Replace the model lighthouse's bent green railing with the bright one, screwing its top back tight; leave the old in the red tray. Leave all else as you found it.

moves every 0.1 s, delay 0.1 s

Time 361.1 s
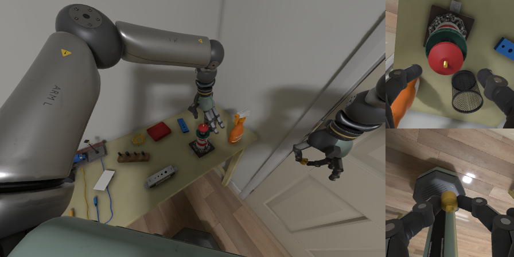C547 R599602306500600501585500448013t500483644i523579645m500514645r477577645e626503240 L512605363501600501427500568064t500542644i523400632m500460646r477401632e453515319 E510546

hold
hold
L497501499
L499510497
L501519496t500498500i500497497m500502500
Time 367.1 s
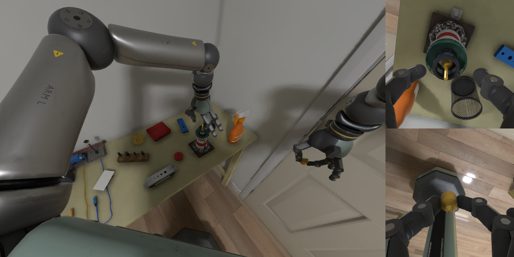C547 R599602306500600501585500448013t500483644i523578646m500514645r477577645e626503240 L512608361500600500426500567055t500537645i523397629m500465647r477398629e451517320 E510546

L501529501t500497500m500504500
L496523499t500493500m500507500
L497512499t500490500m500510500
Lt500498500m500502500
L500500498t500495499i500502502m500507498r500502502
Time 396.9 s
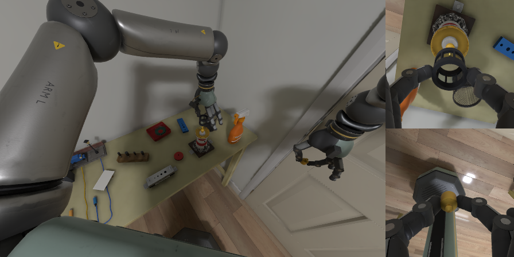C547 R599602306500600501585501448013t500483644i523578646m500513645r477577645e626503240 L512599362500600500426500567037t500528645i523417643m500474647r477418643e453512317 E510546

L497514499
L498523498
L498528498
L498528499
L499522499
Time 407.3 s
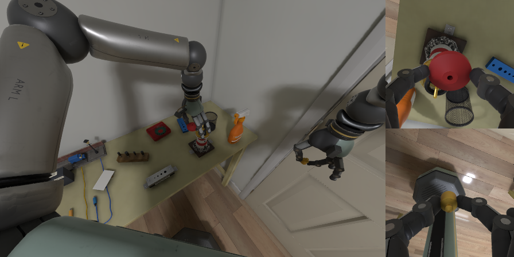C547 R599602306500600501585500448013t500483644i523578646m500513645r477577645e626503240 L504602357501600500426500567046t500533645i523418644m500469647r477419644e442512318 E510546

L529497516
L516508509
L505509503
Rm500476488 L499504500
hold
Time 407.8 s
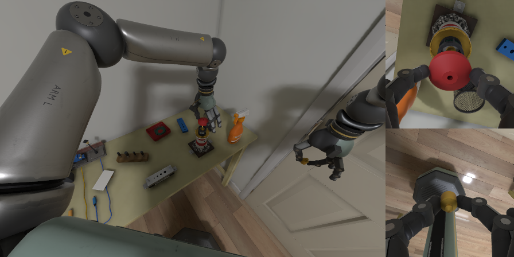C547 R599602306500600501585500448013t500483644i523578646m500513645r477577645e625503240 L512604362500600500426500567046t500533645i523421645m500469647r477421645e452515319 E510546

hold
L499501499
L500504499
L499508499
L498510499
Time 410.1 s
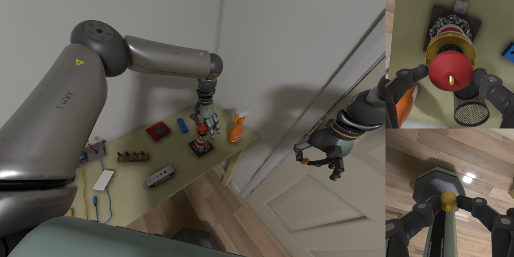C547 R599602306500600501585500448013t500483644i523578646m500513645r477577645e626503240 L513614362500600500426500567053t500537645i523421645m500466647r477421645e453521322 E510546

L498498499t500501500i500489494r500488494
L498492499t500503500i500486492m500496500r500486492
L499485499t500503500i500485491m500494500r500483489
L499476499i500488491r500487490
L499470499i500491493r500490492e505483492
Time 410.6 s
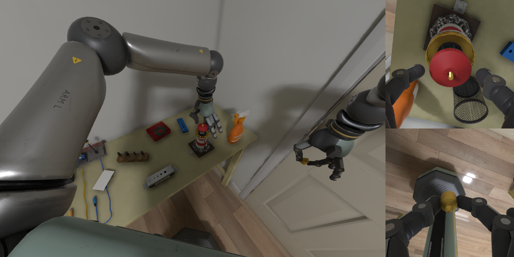C547 R599602306500600501585500448013t500483644i523578646m500513645r477577645e626503240 L513610362501600500426500567063t500541645i523406636m500461647r477405636e452518320 E510546

L499472499i500496497
L499479499i500493494
L498489499i500496496
Lr500499499
hold
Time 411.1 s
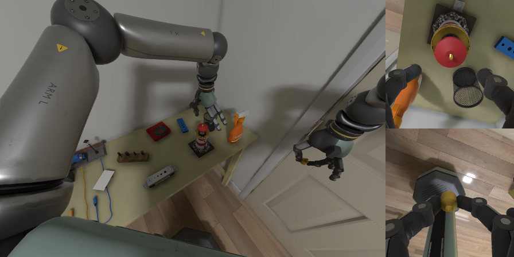C547 R599602306500600501585501448013t500483644i523578646m500513645r477577645e626503240 L513599362501600500426500567065t500542645i523398630m500459647r477398630e453513318 E510546

hold
hold
hold
B500501503
B499506512
B498512525
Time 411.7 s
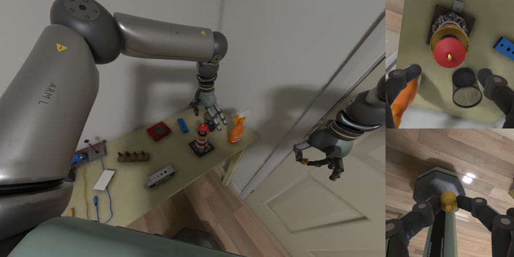C547 R599602306500600501585501448013t500483644i523578646m500513645r477577645e625503240 L512600362500600500426500567065t500542645i523398629m500459647r477398629e452513318 E510546

B497519539
B495525552
B494530561
B493533568
B493534573
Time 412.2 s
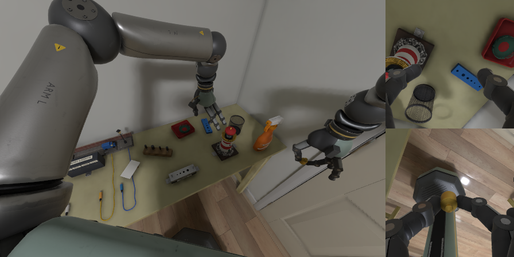C547 R599602306500600501585500448013t500483644i523578646m500513645r477577645e626503239 L512600362501600500426501567065t500542645i523398629m500459647r477398629e452512317 E510546

B492535574
B492534572
B493531567
B495527559
B496523548
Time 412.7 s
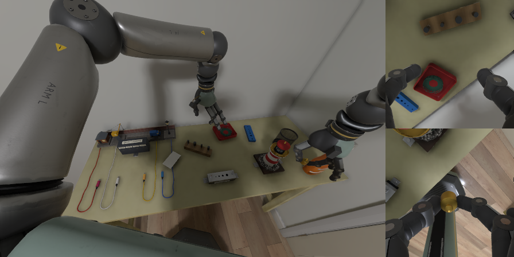C547 R599602306500600501585500448013t500483644i523578646m500513645r477577645e627503239 L513599362501600500426501567065t500542645i523398629m500459647r477398629e454512317 E510546

B497517536
B498511523
hold
hold
hold
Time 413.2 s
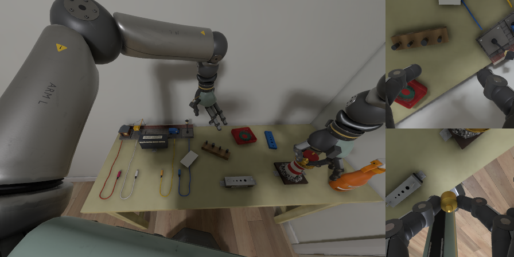C547 R599602306500600501585500448013t500483644i523578646m500513645r477577645e627503240 L513600362501600500426501567066t500542645i523398629m500459647r477398629e454513318 E510546

hold
hold
hold
R505497504500492500500 L497499499
R516496509500483500500
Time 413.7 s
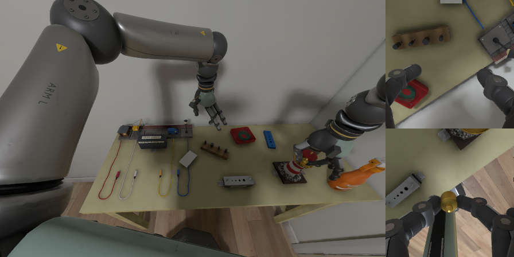C547 R599602306500600501586500449013t500483644i523578646m500513645r477577645e626503240 L512600362501600500426500567066t500542645i523398629m500459647r477398629e453513318 E510546

R527495516500472500500
R535496522500463500500
R538499524500459500500
R535503523500459499500
R525508517501467499500
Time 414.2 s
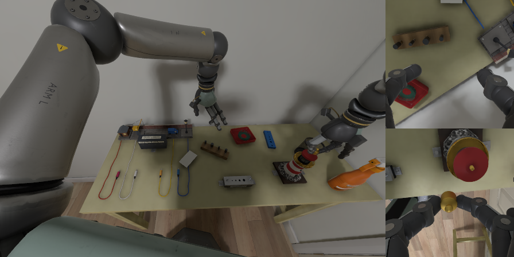C547 R618601318500600500599500515013t500483644i523578646m500513645r477577645e621500247 L513600362500600500426500567066t500542645i523398629m500459647r477398629e453513318 E510546

R514511509501477499500
R505508502501488499500
hold
hold
R498498499
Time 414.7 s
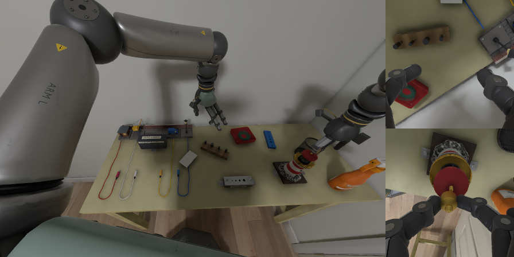C547 R623605321500600501593499536013t500483644i523578646m500513645r477577645e621501249 L513599362500600500426500567066t500542645i523398629m500459647r477398629e453513318 E510546

R499499500500500500500
R500502501
R501505501500499500500
R501506500500498500500
R500507499500498500500
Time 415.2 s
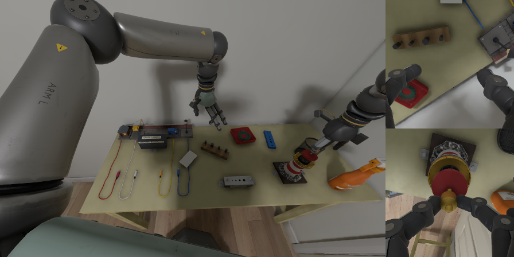C547 R623607322500600501593500537013t500483644i523578646m500513645r477577645e621502250 L513600362500600500426500567066t500542645i523398629m500459647r477398629e453513317 E510546

R499508499500498500500
R498508499
hold
hold
hold
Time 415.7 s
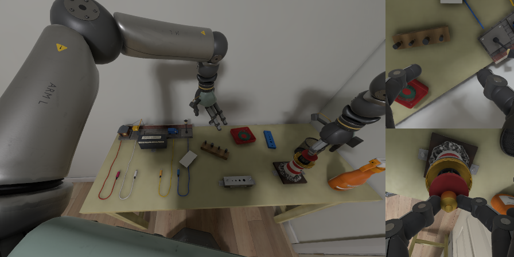C547 R623611322500600501592500539013t500483644i523578646m500513645r477577645e621503252 L513600362500600500426500567066t500542645i523398629m500459647r477398629e453513317 E510546

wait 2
R499499499500520500500e505508502
R499500498500541500500
R499500498500551500500
R499500499500553500500
R498499499500554500500e508513501
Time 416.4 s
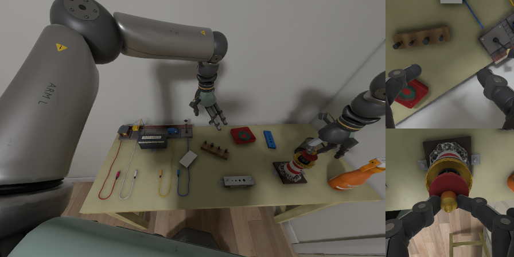C547 R623611322500600501598500481013t500483644i523578646m500513645r477577645e625508251 L513599362501600500426500567066t500542645i523398629m500459647r477398629e453512318 E510546

R498499499500555500500
R499499499501555500500
R498499499501555500500
R498499499500555500500
R499499499500555500500e505511504
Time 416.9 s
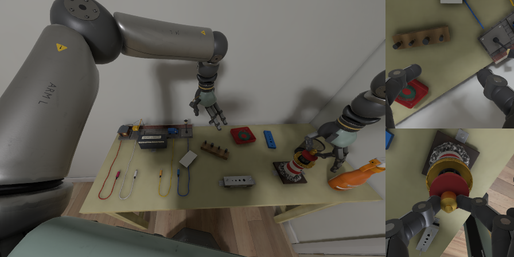C547 R623611322500600501535501406013t500483644i523578646m500513645r477577645e629513250 L513599362500600500426500567066t500542645i523398629m500459647r477398629e453512318 E510546

R499499499500554500500
R499499499500554500500
R499499499500555500500e498500504
R499499500500555500500
R499499500500554500500e498499504
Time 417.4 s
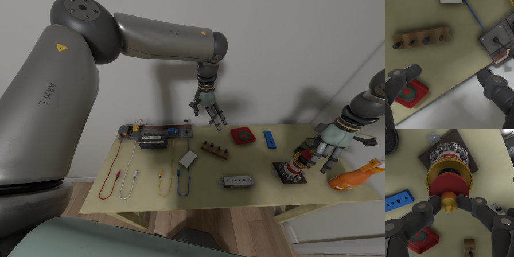C547 R623611322500600501438500422013t500483644i523578646m500513645r477577645e630516250 L513600362500600500426500567066t500542645i523398629m500459647r477398629e453513317 E510546

R499499499501554500500
R499499499501555499500
R499499499500555500500e497498505
R500499499500554500500
R499499499500555500500
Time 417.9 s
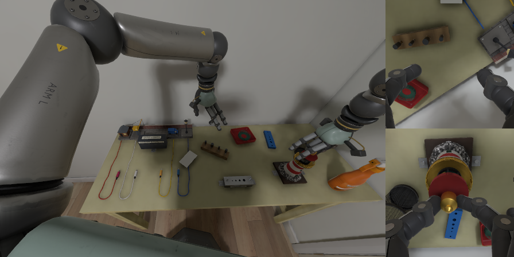C547 R623611322500600501401500512013t500483644i523578646m500513645r477577645e630516250 L513600362500600500426500567066t500542645i523398629m500459647r477398629e453513318 E510546

R499499499500555500500e498500504
R500499499500554500500
R499499499500555500500e497498504
R499499499500555500500
R499499499500554500500
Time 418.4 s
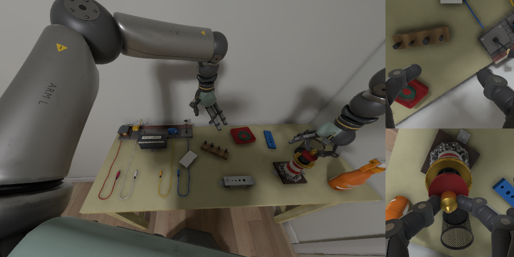C547 R623611322500600501450499587013t500483644i523578646m500513645r477577645e630516250 L513600362500600500426500567066t500542645i523398629m500459647r477398629e453513317 E510546

R499499499501555500500e498498503
R499499498500554500500
R499499499500555500500t500512495m500482491
R499499499500552500500t500504499m500493498
R499499498500547500500t500499500m500500501
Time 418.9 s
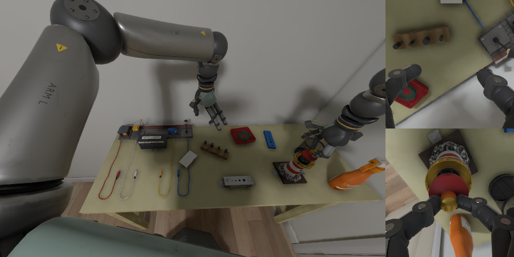C547 R623611322500600501548499588013t500482644i523578646m500513645r477577645e631517250 L513600362501600500426500567066t500542645i523398629m500459647r477398629e453513318 E510546

R499499499500529500500m500501500
R499499499500510500500
Rt500500499m500500499
Rt500498500i500502499m500503500r500502499
Rt500497500m500504500
Rt500497500m500503500
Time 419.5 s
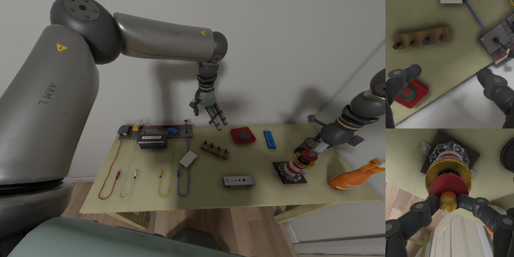C547 R623611322500600501581500558019t500480645i523578645m500516645r477578645e632519250 L513600362500600500426500567066t500542645i523398629m500459647r477398629e453513318 E510546

Rt500498500i500505498r500505498
R499499499i500514492m500502501r500514493
Ri500517489r500516491
Ri500514490m500502501r500515490
Ri500510492r500511492
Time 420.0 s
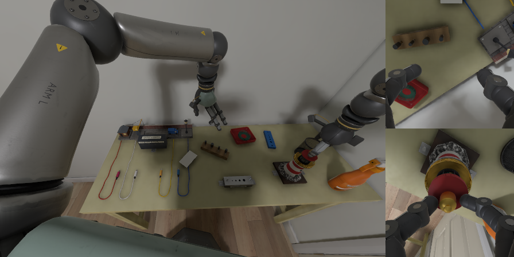C547 R623611322500600501581500558025t500477645i523591638m500520646r477591638e632519250 L513600362500600500426500567066t500542645i523398629m500459647r477398629e453513318 E510546

Ri500507495r500507494
R499499499500489499500m500501500
R499499499500470499500i500502498r500502498
R498498499500455500500
R498498498500448500500i500502498
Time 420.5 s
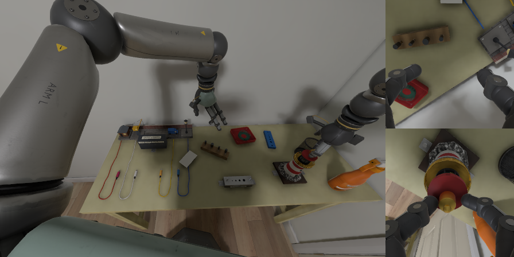C547 R624611322500600501567499574026t500477645i523601631m500521647r477601630e631518250 L513600362500600500426500567066t500542645i523398629m500459647r477398629e453513318 E510546

R498499498500446500500
R498499499500445500500i500503497
R499499499500445500500i500504496
R499498499500445500500
R498498499500445500500i500503498e494493504
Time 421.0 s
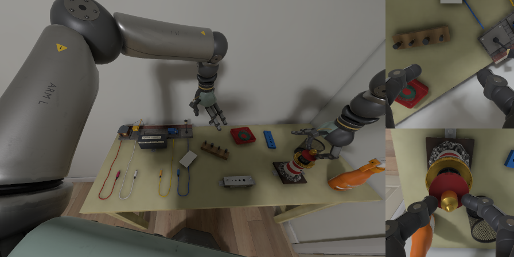C547 R623611322500600501465499594027t500477645i523600632m500521647r477602630e628511250 L513600362500600500426500567066t500542645i523398629m500459647r477398629e453513318 E510546

R498498499500446500500
R498500498500445500500
R499499498500446499500
R499498499500446499500i500501499
R498498499500445500500e494495505
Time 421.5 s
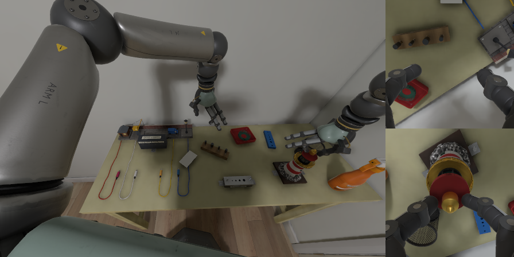C547 R623611322500600501402500519027t500477645i523602630m500521647r477602629e624506251 L513600362500600500426500567066t500542645i523398629m500459647r477398629e453513318 E510546

R498499499500445500500e498499503
R499499498500445500500e499501503
R500499498500445500500e499501503
R499499499500445500500e499501503
R499499499500446500500e499501503
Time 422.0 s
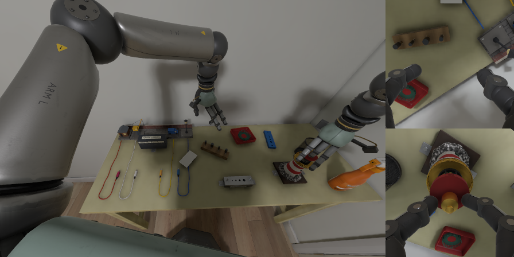C547 R623611322500600501427500432027t500477645i523603629m500521647r477602629e624506251 L513599362500600500426500567066t500542645i523398629m500459647r477398629e453513317 E510546

R499498499500446499500e499500503
R499498499500446499500e499500503
R499499499500445500500e499500503
R499499498500446500500e499501503
R499499499500446500500e499501503
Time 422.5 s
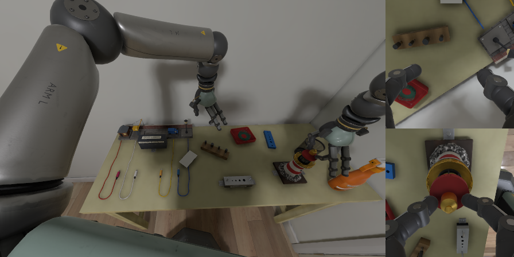C547 R624611322500600501529501404027t500477645i523603629m500521647r477602629e624505251 L513600362501600500426500567066t500542645i523398629m500459647r477398629e453513318 E510546

R498499499500445500500e499501504
R498499499500445500500e499500504
R499498499500445500500e499501503
R499499499500446500500
R499498500500447500500t500503500m500496500
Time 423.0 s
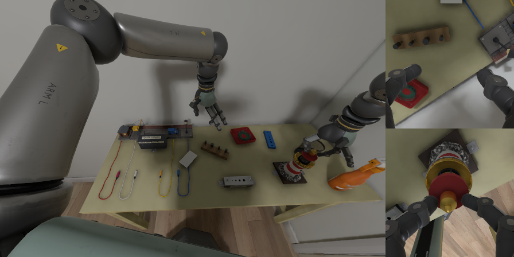C547 R623611322500600501594500466027t500477645i523603629m500521647r477602629e623506251 L513600362500600500426500567066t500542645i523398629m500459647r477398629e453513318 E510546

R498498499500448499500t500506500m500495500
R498498499501462500500t500507500m500495500
R499499499500482500500t500504500m500495500
Rt500499500m500495500
R499499499500500500500t500502499m500497499
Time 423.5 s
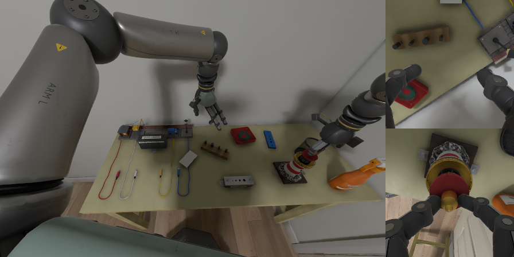C547 R624611322500600501592500539017t500481645i523603629m500516647r477602629e619501253 L513599362501600500426500567066t500542645i523398629m500459647r477398629e453512318 E510546

Rt500508497i500497503m500492496r500498502
R499499498500511500500t500513496i500494505m500486494r500494505e505506501
R499499498500530500500t500513495i500494505m500484493
R499499499500546500500i500494505r500494505
R499498499500552499500i500494505r500494505
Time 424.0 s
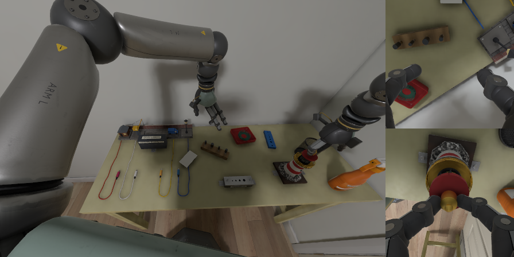C547 R623611322500600501598500519014t500482645i523598633m500514646r477598633e621503252 L513600362500600500426500567066t500542645i523398629m500459647r477398629e453513317 E510546

R499498499500554499500i500494505r500493505
R499498499501555500500i500494504r500493505
R499498499501555500500e510514499
R499498499500555500500i500497502r500495503
R500498499500555500500i500496503r500497502
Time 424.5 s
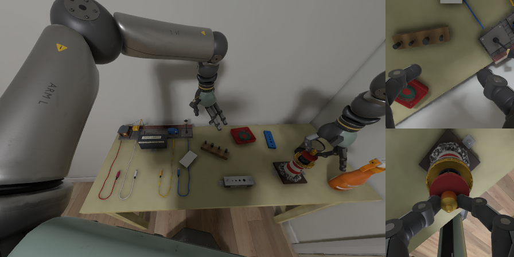C547 R623611322500600501561501421014t500482645i523589640m500514646r477589640e627510250 L513599362501600500426500567066t500542645i523398629m500459647r477398629e453513317 E510546

R499498499500555500500
R499498499500555500500i500499501r500498501
R499498499500555500500i500502499r500499500e506511502
R500498499500554499500
R499498499500554499500r500498501
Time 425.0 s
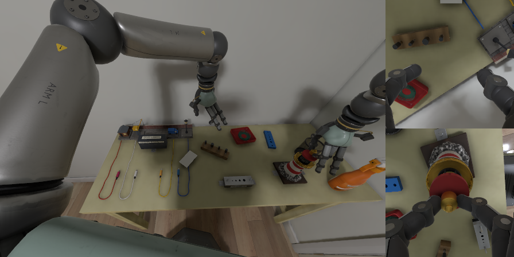C547 R623611322500600501464500407014t500483645i523588641m500514646r477585642e630515250 L513600362501600500426500567066t500542645i523398629m500459647r477398629e453513317 E510546

R499498499501555500500r500496502e499501502
R499498499501555500500
R499498499500554500500
R500498499500555500500r500497501e498499504
R499498499500555500500
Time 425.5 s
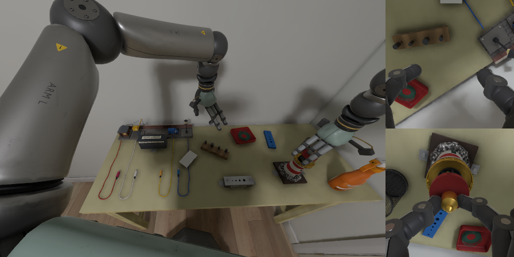C547 R623611322500600501402500483014t500483644i523589640m500515646r477581644e630516250 L513599362500600500426500567066t500542645i523398629m500459647r477398629e453512317 E510546

R499498499500554500500
R499498499500554500500t500511496m500483493r500498501e498499504
R499498499500555499500
R499498499500554499500e497497504
R499498499501554500500
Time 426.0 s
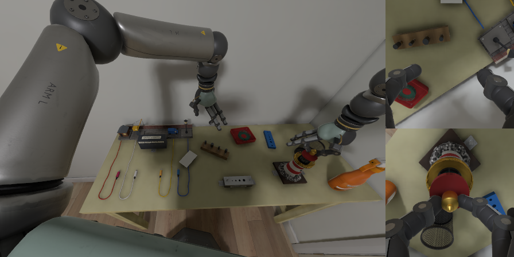C547 R623611322500600501434500575014t500483644i523589640m500515646r477578645e630516250 L513600362500600500426500567066t500542645i523398629m500459647r477398629e453513317 E510546

R499498499501555500500
R499498499500555500500e497498504
R499498499500554500500
R499498499500555500500
R499498499500554500500t500506498m500492497
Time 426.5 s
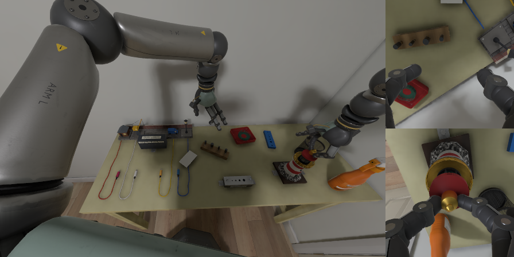C547 R623611322500600501529499596014t500483645i523589640m500514646r477577645e631517250 L513600362501600500426500567066t500542645i523398629m500459647r477398629e453513317 E510546

R499498499500551500500t500501500m500501500
R499498499501539500500t500500499e499500503
R499498499500519500500t500500499m500501500
Rt500500499m500501500
Rt500500499m500501500
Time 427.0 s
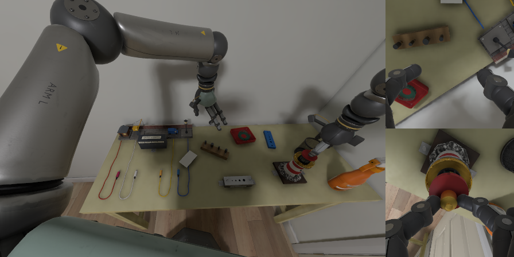C547 R623611322500600501582500558018t500481645i523589640m500516646r477577645e631518250 L513600362500600500426500567066t500542645i523398629m500459647r477398629e453513318 E510546

Rt500497500m500504500
R499499499500497500500t500496500
R499499499500481500500
R498499499500462500500t500499500i500504497r500508496
R498499499501451500500i500507495m500501500r500514492
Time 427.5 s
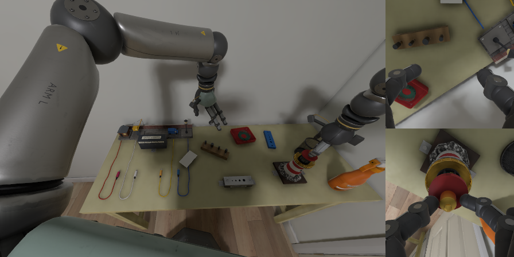C547 R623611322500600500569500572025t500477645i523589640m500520646r477578645e630516250 L513600362500600500426500567066t500542645i523398629m500459647r477398629e453513318 E510546

R498498499501447499500i500511492m500501500r500514492
R499499498500446499500i500507494m500501500r500513491
R499499499500446500500i500505496r500511492
R498499499500445500500r500509493
R498498499500445500500r500506495
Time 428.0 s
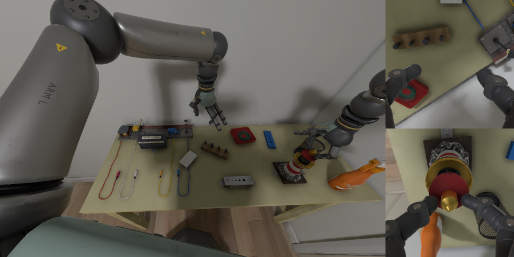C547 R623611322500600501477499597026t500477645i523597634m500521646r477597633e628511250 L513600362501600500426500567066t500542645i523398629m500459647r477398629e453513318 E510546

R498498499500445500500i500504496r500504497
R498499498500445500500
R499499498500445499500i500503497
R499499498500445499500e492493506
R499498499500446500500e498500504
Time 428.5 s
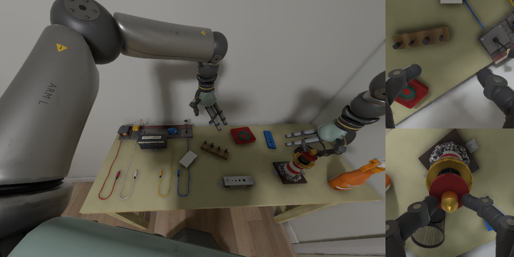C547 R623611322500600501405500530026t500477645i523599632m500521646r477603629e624506251 L513600362500600500426500567066t500542645i523398629m500459647r477398629e453513318 E510546

R499499499500445500500
R499499499500445500500i500504496e500502503
R499499499500445499500
R499499498500445499500e500502503
R499498499500446500500
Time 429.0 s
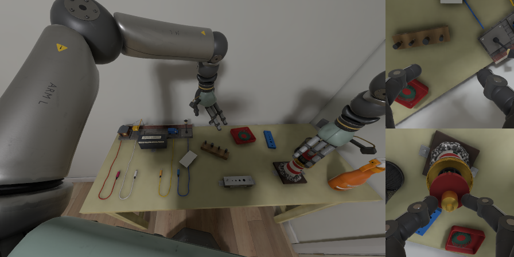C547 R623611322500600501425501434026t500477645i523600632m500521646r477603629e623505251 L513600362500600500426500567066t500542645i523398629m500459647r477398629e453513318 E510546

R499499499500446500500e501503503
R499499499500445500500
R499499498500444500500e500503503
R499498499500445499500e499501503
R499499499500446500500e501503503
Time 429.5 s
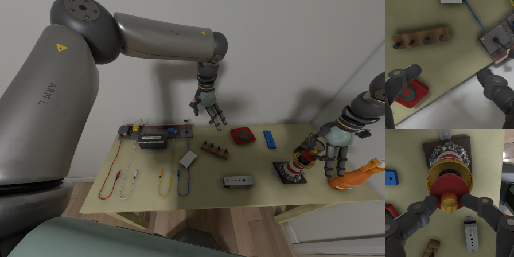C547 R623611322500600501517501402026t500477645i523600632m500521646r477603629e623505251 L513599362500600500426500567066t500542645i523398629m500459647r477398629e453512317 E510546

R499499499500445500500
R499499499500445500500e500502503
R498498499500445500500
R498499499500445500500e500502503
R499499500500446499500i500503497m500499500e499501503
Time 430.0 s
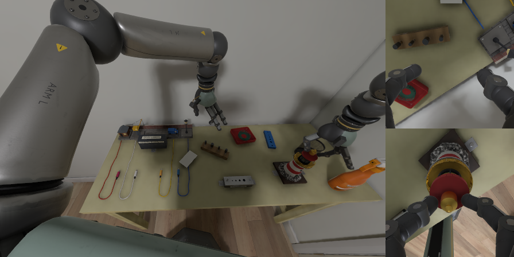C547 R623611322500600501593500464026t500477645i523600632m500521646r477603629e623505251 L513600362500600500426500567066t500542645i523398629m500459647r477398629e453513318 E510546

R499499499500447500500t500504500m500495500
R499499499500452500500t500508500
R498498499500469500500t500504500i500503497m500495500
Rt500499500m500495500
Rm500495500
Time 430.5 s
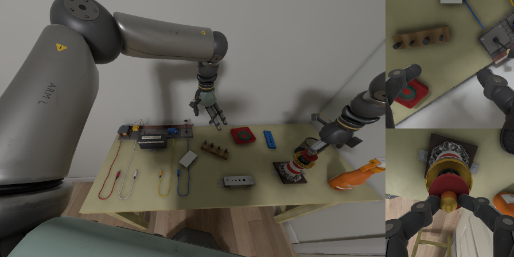C547 R623611322500600501592500539018t500481645i523599632m500517647r477603629e621502252 L513599362501600500426500567066t500542645i523398629m500459647r477398629e453512317 E510546

Rt500504499i500503497m500494498
R499499499500502500500t500510497i500500499m500488495r500497503
R498499499500518500500t500514495i500497502m500484492r500493506
R498499499500538500500i500495504r500492506
R499499499501550500500t500512496i500496503m500484493r500493505e511513499
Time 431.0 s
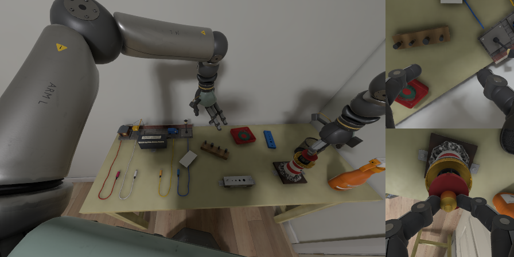C547 R623611322500600500598500522014t500482644i523594636m500514646r477598633e622504252 L513599362500600500426500567066t500542645i523398629m500459647r477398629e453512317 E510546

R499498499501553500500i500497502r500494505
R499498499500554500500r500493504
R499498499500555500500r500493504
R499498499500555500500i500501499r500493504e507513502
R499498499500555500500r500493504
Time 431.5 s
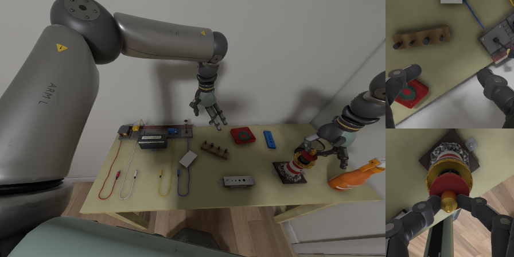C547 R623611322500600501571501430014t500482645i523587641m500514646r477587640e627510250 L513600362501600500426500567066t500542645i523398629m500459647r477398629e453513318 E510546

R499498499500555500500r500493504
R499498499500555499500
R499499499500556499500e505510503
R499498499500555500500r500497501
R499498499500554500500
